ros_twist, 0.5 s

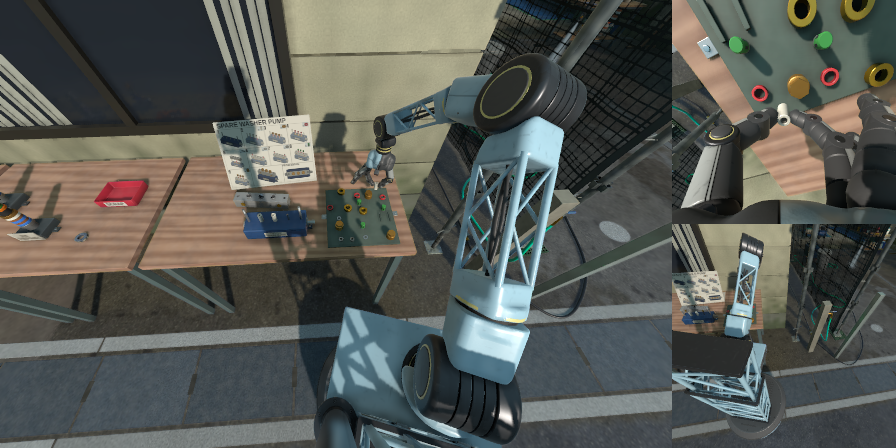R 775 211 897, -1 0 -100, 15 99 0, 12, tips 0 -19 176, 30 102 173, 0 16 178, -30 104 173. Base. Camera 11 219 1627, 56 13 -82, 23 -97 0

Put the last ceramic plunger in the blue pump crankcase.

twist: {linear: {x: -0.127, y: 0.147, z: 0.102}, angular: {x: 0.00, y: 0.01, z: -0.49}}
gripper: {position: 0.000}
thumb: {thumb_x: 0.000, thumb_y: 0.000, thumb_z: 0.000}
index: {index_x: 0.000, index_y: -0.004, index_z: 0.002}
middle: {middle_x: 0.000, middle_y: 0.000, middle_z: 0.000}
ring: {ring_x: 0.000, ring_y: 0.000, ring_z: 0.000}
cmd_vel: {linear: {x: 0.000, y: 0.000}, angular: {z: 0.000}}
